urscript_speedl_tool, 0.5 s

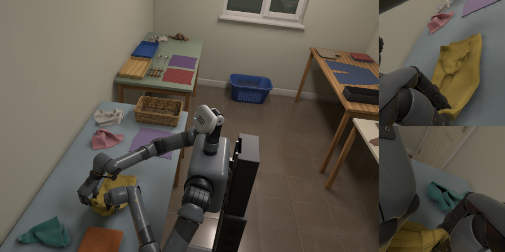R -378 1201 1013, 1 100 1, -66 1 -75, 3, tips 17 30 124, 24 50 125, 6 49 125, -13 48 121. L -253 1198 991, 1 100 0, 52 0 -86, 3, tips 16 -36 124, 24 -54 125, 6 -56 124, -13 -49 121. Base. Camera 2098, 5 57 82, 100 -9 0

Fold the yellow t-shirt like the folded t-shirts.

speedl(in_tool([-0.022, -0.033, -0.042, -0.07, 0.03, -0.02]), a=5) # right
rq_move(255) # right
set_thumb([0.000, 0.000, 0.000]) # right
set_index([0.000, 0.000, 0.000]) # right
set_middle([0.000, 0.000, 0.000]) # right
set_ring([0.000, 0.000, 0.000]) # right
speedl(in_tool([0.023, -0.032, -0.043, -0.06, -0.04, 0.00]), a=5) # left
rq_move(255) # left
set_thumb([0.000, 0.000, 0.000]) # left
set_index([0.000, 0.000, 0.000]) # left
set_middle([0.000, 0.000, 0.000]) # left
set_ring([0.000, 0.000, 0.000]) # left
set_base([0.000, 0.000, 0.000])
